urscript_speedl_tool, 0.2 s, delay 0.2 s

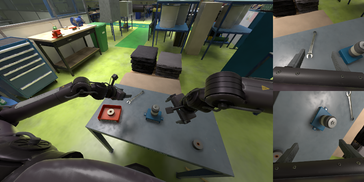R 197 428 268, -7 92 38, -36 -38 85, 110. L -74 449 421, 50 66 57, 75 0 -66, 72. Base. Camera 646, 0 71 70, 100 0 0

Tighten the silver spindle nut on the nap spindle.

speedl(in_tool([-0.001, 0.002, -0.003, -0.01, -0.01, 0.01]), a=5) # right
rq_move(1) # right
speedl(in_tool([0.000, -0.002, 0.002, 0.00, 0.00, 0.00]), a=5) # left
rq_move(89) # left
set_base([0.000, 0.000, 0.00])
